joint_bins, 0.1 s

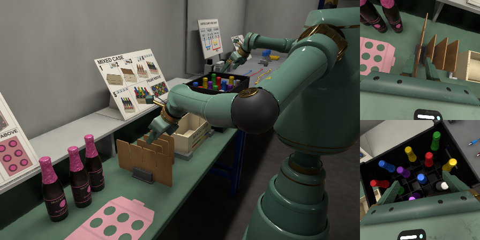R joints 47 69 -45 124 73 -98 -86, 485 -365 310, 58 -17 -79, -27 -96 0, 110. L joints 38 70 -53 110 -153 62 29, 498 387 196, 57 0 -82, 0 -100 0, 28. Torso joints 402. Base. Camera 42 994 610, 45 -79 -41, -87 -50 1

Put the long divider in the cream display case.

128 128 128 128 128 128 128 255 126 125 127 124 126 125 129 64 128 128 128 128
